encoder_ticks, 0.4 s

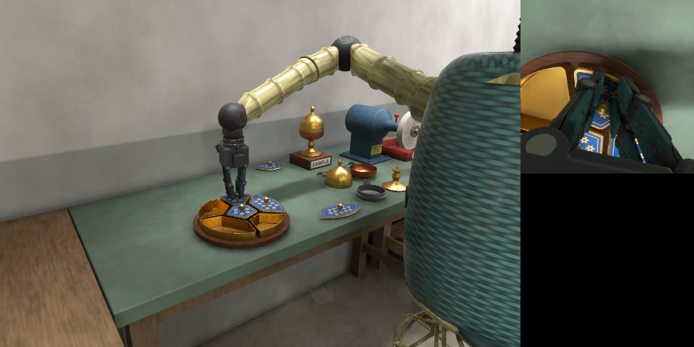R joints 116 44 55 112 102 68 -74, 680 -199 64, 0 1 -100, -71 -70 -1, 19. Torso joints 581. Base. Camera 219 733 499, 35 -87 -34, -93 -37 -1
3367,2544,2669,3325,3206,2827,1208,19,581,0,0,2048

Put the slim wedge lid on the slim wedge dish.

3370,2542,2671,3323,3215,2834,1204,28,581,0,0,2048
